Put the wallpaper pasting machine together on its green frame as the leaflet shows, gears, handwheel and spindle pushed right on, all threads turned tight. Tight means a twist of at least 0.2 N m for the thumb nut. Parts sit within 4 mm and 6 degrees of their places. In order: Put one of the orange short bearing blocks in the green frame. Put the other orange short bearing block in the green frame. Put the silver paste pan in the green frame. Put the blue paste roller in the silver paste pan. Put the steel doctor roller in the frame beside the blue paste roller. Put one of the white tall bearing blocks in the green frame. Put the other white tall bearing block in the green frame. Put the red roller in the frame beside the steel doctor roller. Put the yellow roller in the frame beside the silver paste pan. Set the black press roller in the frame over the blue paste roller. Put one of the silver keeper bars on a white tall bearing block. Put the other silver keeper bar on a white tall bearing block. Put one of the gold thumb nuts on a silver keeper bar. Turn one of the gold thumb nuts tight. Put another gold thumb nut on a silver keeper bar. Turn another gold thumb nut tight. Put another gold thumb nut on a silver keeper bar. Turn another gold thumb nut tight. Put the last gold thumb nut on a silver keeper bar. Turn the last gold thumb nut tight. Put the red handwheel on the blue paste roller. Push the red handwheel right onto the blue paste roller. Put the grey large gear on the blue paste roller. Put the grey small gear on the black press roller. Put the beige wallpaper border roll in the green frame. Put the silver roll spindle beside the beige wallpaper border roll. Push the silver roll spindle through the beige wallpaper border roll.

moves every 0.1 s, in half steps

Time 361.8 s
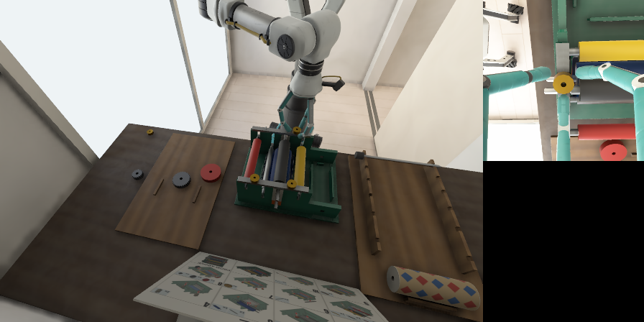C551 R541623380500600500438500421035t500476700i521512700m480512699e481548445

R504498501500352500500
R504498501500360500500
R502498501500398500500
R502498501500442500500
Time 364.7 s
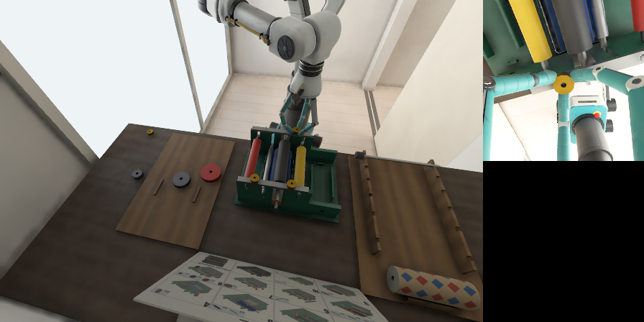C551 R542623380500600500459500591019t500484698i514507698m487508698e481545445

R502496501499594502500
R502496501500572500500m534475481
R502498501500562500500
R502498501500558500500
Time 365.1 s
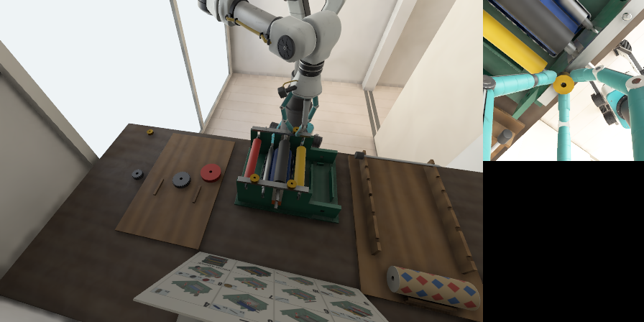C551 R542623380500600500505500600019t500484698i514507698m487508698e481545445

R502496501500556500500
R502496501500556500500
R502496501500558500500t500527489i462484482m532474481
R502496501499558502500
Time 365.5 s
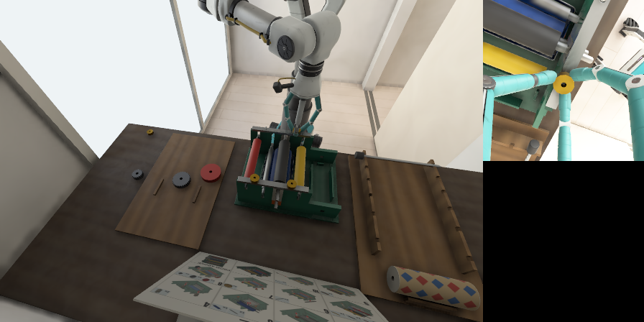C551 R542623380500600500536500593019t500484698i515506698m488509698e481544445

R502496501499556502500
R503496503499546502500
R503496503500534500500i461486481m531472481
R502496501500526500500m530470481
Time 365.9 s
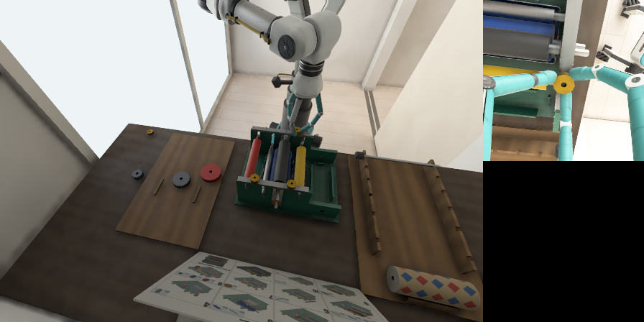C551 R542623380500600500558500581019t500484698i516505698m489510698e481543445

R502496501500520500500i460488481
R502496501500520500500
R503496503500520500500i459489482m529469481e503492500
R503496503500520500500
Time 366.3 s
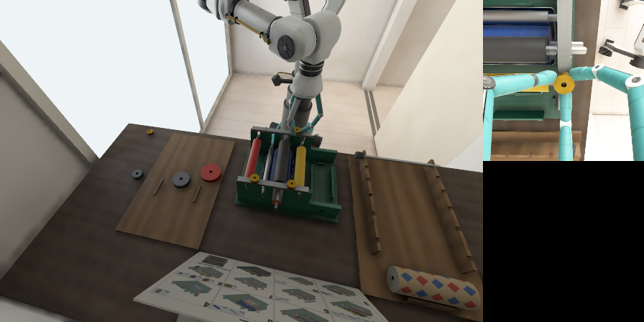C551 R542623380500600500568500573019t500484698i516505698m489510698e481543445

R502498501500500500500i459490481m528468480
hold
Ri458490481m528467480
hold
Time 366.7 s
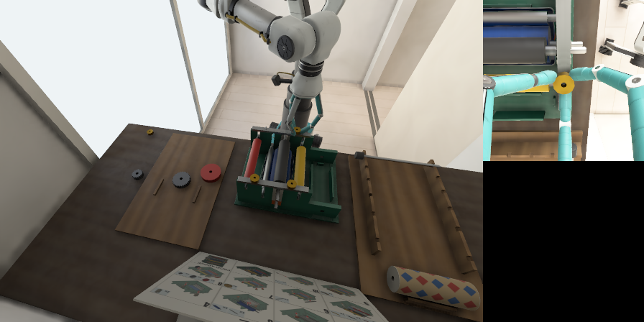C551 R542623380500600500568500573019t500484698i515506698m488510698e481542445

hold
Rt501524491i465486484m530474483
Rt500511496i482496494m513487494
Rt500499500i500501500m499500500
Rt500499500i500501500
Rt500499500i501501500m498500500
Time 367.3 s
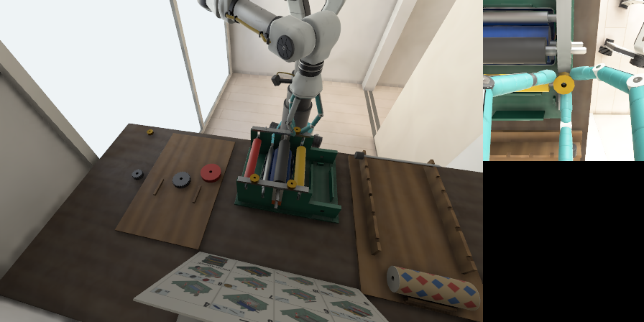C551 R541623380500600500568500573023t500483698i517506699m487512699e481542445

Rt500498500i501501500m498499500
R504498501t500496500i502502500m497500500
Rt500497500i502502500
Rt500499500i502502500m497501500
Rt500499500i502502500m497501500
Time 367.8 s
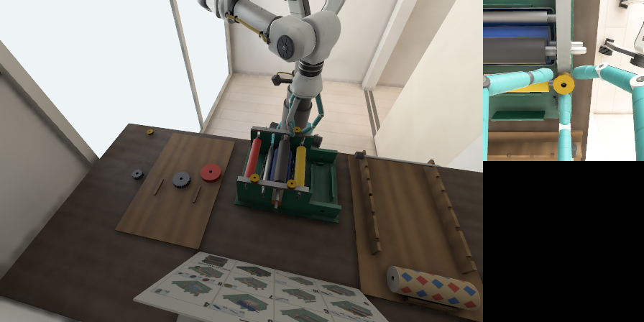C551 R542623380500600500568500573030t500479698i520509699m483512699e482542445

Rt500498501i501503501m497500501
R502488501t500497501
R502474501m498500500
R502464501i500501500m499500500
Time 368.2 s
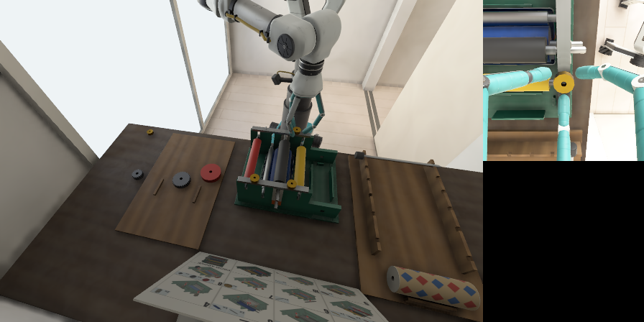C551 R542622380500600500568500573035t500476699i521512700m480512700e482542446

R503460503
R504470501
hold
hold
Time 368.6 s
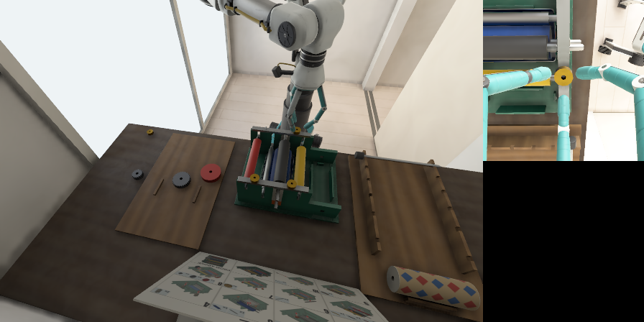C551 R542617380500600500568500573036t500476699i521512699m479512700e482539446

hold
hold
R488488505500494500500t500497500i503501500m497501500
R470480511500488500500
R434480520500474500500m498501500
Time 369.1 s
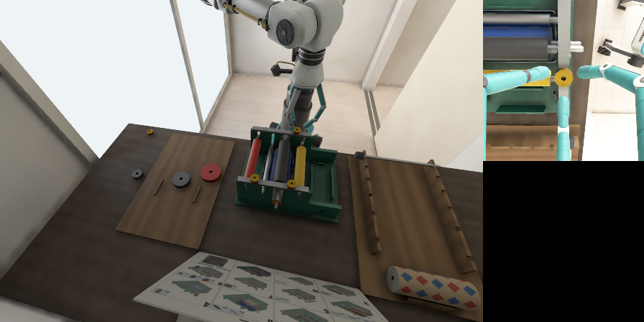C551 R541616380500600500567500574039t500474699i522513700m477513700e480539447

R399488530500462500500
R370496537500450500500
R353498544500444500500
R346498546500440500500
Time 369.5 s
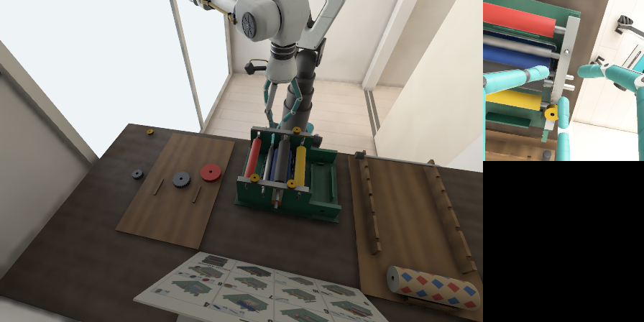C551 R521614385501600500546500589042t500473699i524513700m476513700e466539456

R346498546500438503500
R345498545500438503500
R346498546502438501500
R346496546502438501500
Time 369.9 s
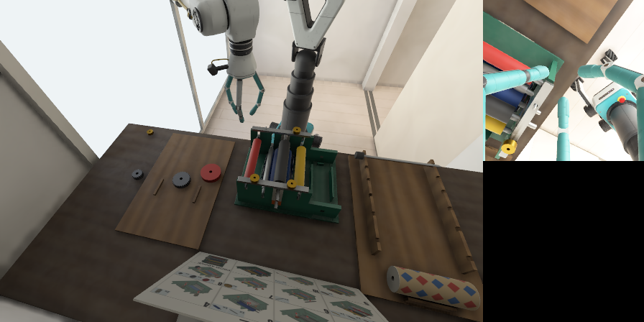C551 R495614392500600499514501599042t500473699i524513700m476513700e452541471

R345498545502438501500
R345498545502438501500
R344498546500440500500
R344498546500440500500
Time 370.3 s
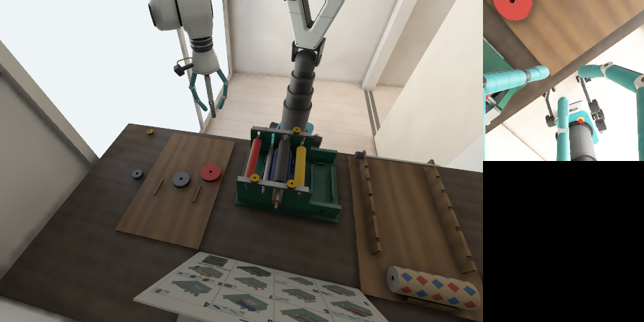C551 R470614399500600500479500598042t500473699i524513700m476513700e443543485

R344496546499438502500
R345496545500438503500
R345496545500438503500
R346496546500438503500e482506550
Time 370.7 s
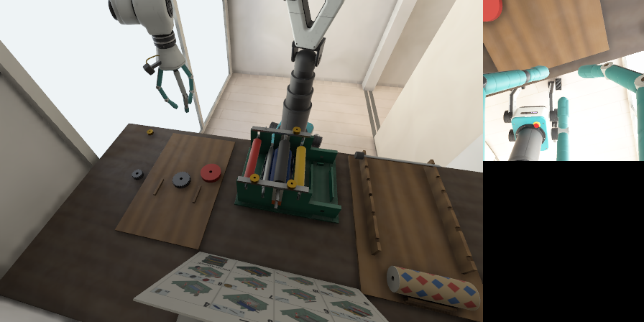C551 R444614407500600500448500585042t500473699i524513700m476513700e438545496

R346498546499438502500e485502540
R348502544499440502500
R353510544499442502500
R371530538500450503500
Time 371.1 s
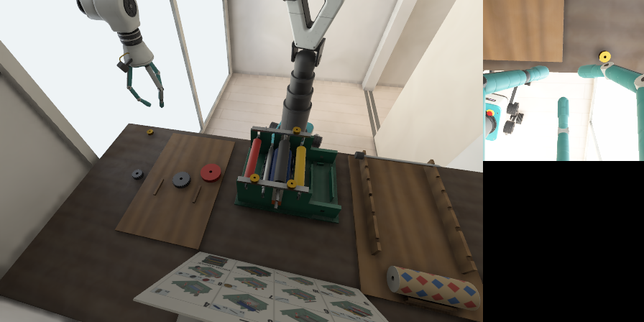C551 R419615413501600499422501563042t500473699i524513700m476513700e436546502

R391556534500460503500
R418588526500474503500
R439616519500484503500
R458630512
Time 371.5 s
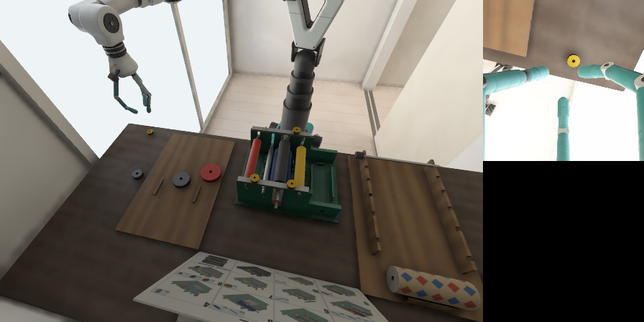C551 R403627418500600500412500548042t500473699i524513700m476513700e435551502

R471628510
R484606507
R493580505
R500546503
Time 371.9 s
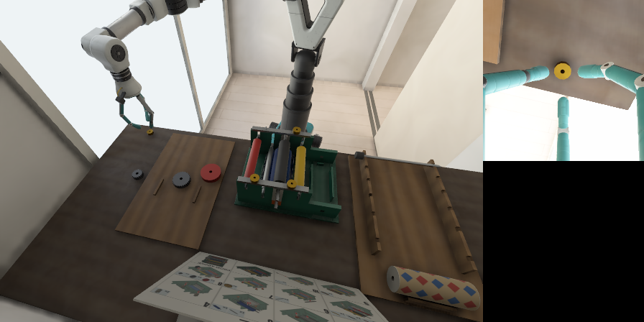C551 R398645419500600500412500547042t500473699i524513700m476513700e436560500

hold
hold
hold
hold
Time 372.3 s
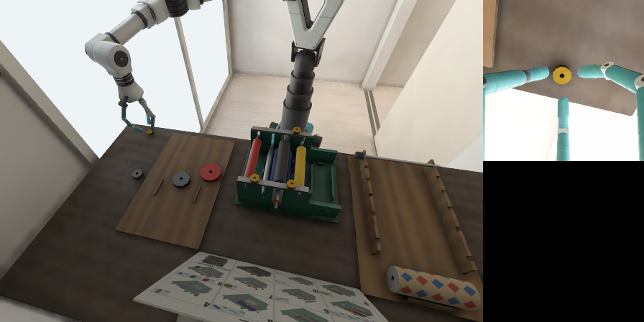C551 R398649419499600500412500547042t500473699i524513700m476513700e436561500

R504510501
R507522501
R507532501
R504532501
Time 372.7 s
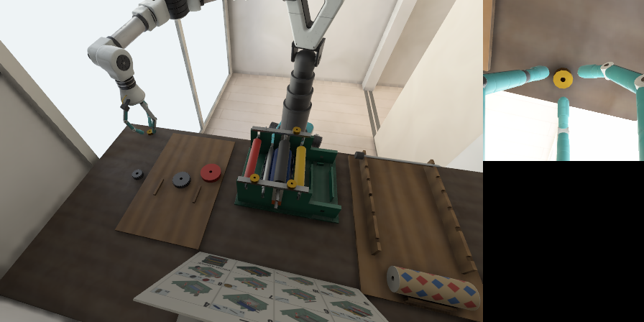C551 R399653419499600500412500547042t500473699i524513700m476513700e436563500

R504522501
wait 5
R503496503
hold
R503496503
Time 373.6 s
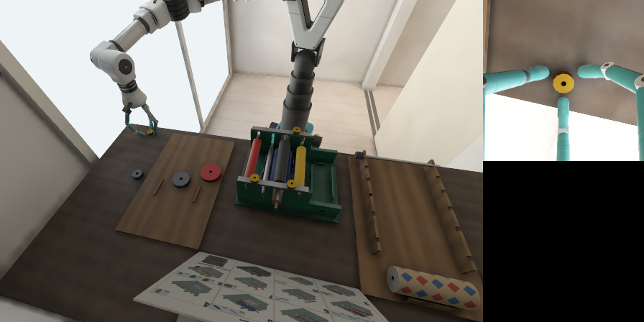C551 R399656419499600500412500547042t500473699i524513700m476513700e436564500

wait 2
Rt500505500i495497500m505497500
Rt500510500i490495500m510494500
Rt500501500i498499499m502499499
Rt500505499i493496498m508496498
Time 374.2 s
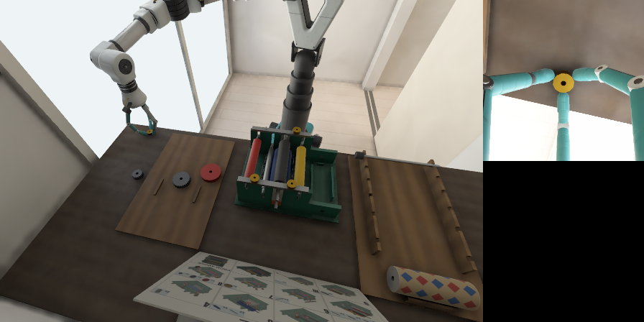C551 R399656419499600500412500547027t500480699i517510699m483509699e436564500

Rt500502500i498499500m502499500
hold
Ri498499500m502499500
Rt500506497i491495496m510495496
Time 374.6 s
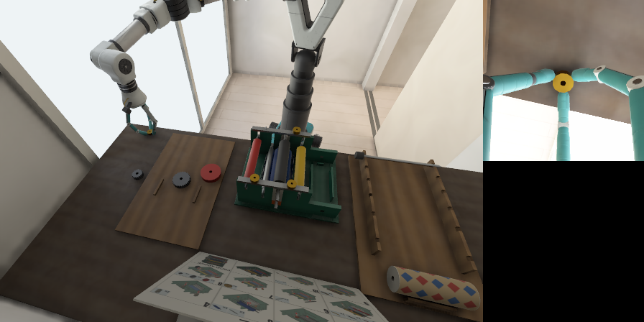C551 R399655419499600500412500547023t500481699i515509699m485509699e436564500

Rt500512495i484491493m516491493
Rt500513496i483490493m517490493
hold
hold
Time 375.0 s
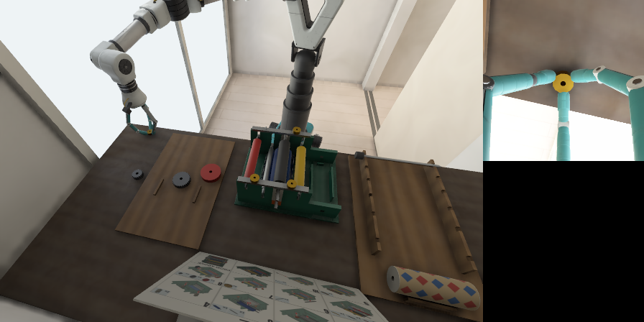C551 R399656419499600500412500547020t500483698i514508698m487508698e436564500

R503476503
R504454501500498500500
R514436499500494500500
R531432494500486500500
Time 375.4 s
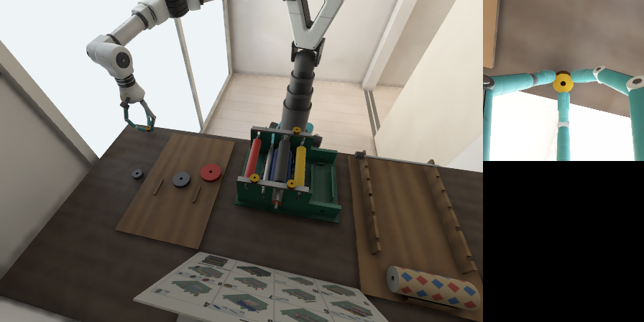C551 R400649419499600500411500545020t500483698i514508698m487508698e436562501

R567440483500468500500
R601446473500450500500e497472500
R632452464501436498500
R647454459501428498500
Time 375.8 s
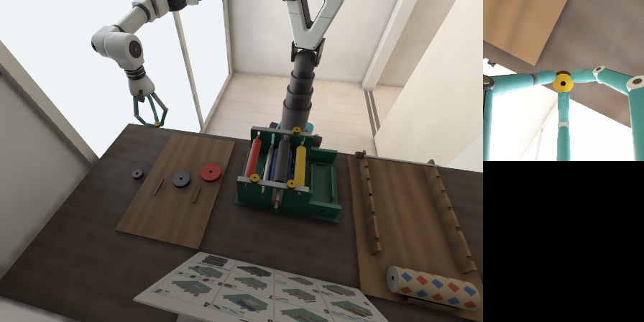C551 R412642415499600499403499524020t500483698i514508698m487508698e435557502

R655454458501424498500
R655454458500422500500
R655454458500422500500
R655454458500422500500
